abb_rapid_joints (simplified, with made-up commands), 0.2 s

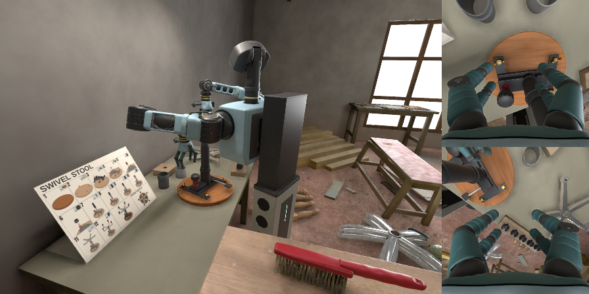R joints 102 37 -83 100 -78 102 -95, 454 -119 363, 0 0 -100, 94 -34 0, 51, tips 19 -34 131, 19 34 131, -19 34 131, -19 -34 131. L joints 97 37 -110 116 -95 67 -9, 408 77 175, 6 -10 -99, 2 -99 10, 71, tips 19 43 131, 19 -43 131, -19 -43 131, -19 44 131. Torso joints 657. Base. Camera -476 783 670, 63 -70 -34, -74 -67 2
T_ROB_R: MoveAbsJ [101.7,36.6,-83.1,100.0,-78.4,101.8,-95.0], v10, fine, tool0;
T_ROB_R: g_MoveTo 51.0;
T_ROB_R: Set_thumb [19.1,-33.6,130.5];
T_ROB_R: Set_index [18.6,33.6,130.8];
T_ROB_R: Set_middle [-18.6,33.6,131.2];
T_ROB_R: Set_ring [-18.6,-33.6,131.0];
T_ROB_L: MoveAbsJ [97.0,36.7,-110.3,115.9,-94.8,66.6,-9.1], v10, fine, tool0;
T_ROB_L: g_MoveTo 70.6;
T_ROB_L: Set_thumb [19.1,43.3,131.0];
T_ROB_L: Set_index [18.6,-43.5,131.4];
T_ROB_L: Set_middle [-18.6,-43.2,131.3];
T_ROB_L: Set_ring [-18.6,43.8,131.1];
Set_torso [657.4];
Set_base [0.0,0.0,0.0];

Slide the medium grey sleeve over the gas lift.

T_ROB_R: MoveAbsJ [101.7,36.6,-83.1,100.0,-78.3,101.9,-95.0], v10, fine, tool0;
T_ROB_R: g_MoveTo 50.8;
T_ROB_R: Set_index [18.6,33.4,130.8];
T_ROB_R: Set_middle [-18.6,33.4,131.2];
T_ROB_R: Set_ring [-18.6,-34.0,131.1];
T_ROB_L: MoveAbsJ [99.2,23.8,-115.4,107.4,-98.5,73.4,-34.9], v300, fine, tool0;
T_ROB_L: g_MoveTo 72.4;
T_ROB_L: Set_thumb [19.1,44.9,131.0];
T_ROB_L: Set_index [18.6,-44.4,131.4];
T_ROB_L: Set_middle [-18.6,-44.4,131.2];
T_ROB_L: Set_ring [-18.6,43.9,131.1];
Set_base [0.0,0.1,0.0];
